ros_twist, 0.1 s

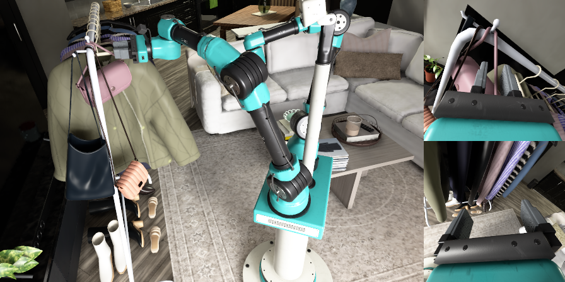R 459 -217 831, 95 6 -31, 24 -78 57, 94. L 661 243 1052, 80 60 8, 51 -75 42, 27. Camera -84 1087 1360, 35 -75 -56, -92 -38 -7

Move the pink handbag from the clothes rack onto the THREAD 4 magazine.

right_twist: {linear: {x: 0.000, y: 0.000, z: 0.000}, angular: {x: 0.00, y: 0.00, z: 0.00}}
right_gripper: {position: 0.094}
left_twist: {linear: {x: 0.003, y: -0.014, z: 0.007}, angular: {x: -0.10, y: -0.06, z: -0.01}}
left_gripper: {position: 0.027}
